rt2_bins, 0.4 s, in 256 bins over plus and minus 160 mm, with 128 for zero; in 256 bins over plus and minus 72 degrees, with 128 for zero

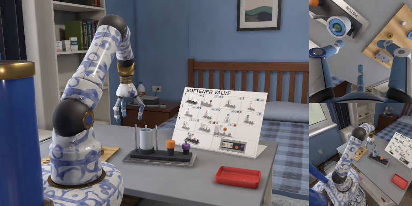R 581 128 184, 0 1 -100, -26 97 0, 90, tips 0 -53 147, 45 26 146, -46 27 146. Base. Camera -644 -573 510, 89 42 -19, 42 -91 -2

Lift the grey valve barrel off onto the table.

0 133 75 124 128 128 79 94 128 128 128 128 128 128 128 128 128 128 128 128
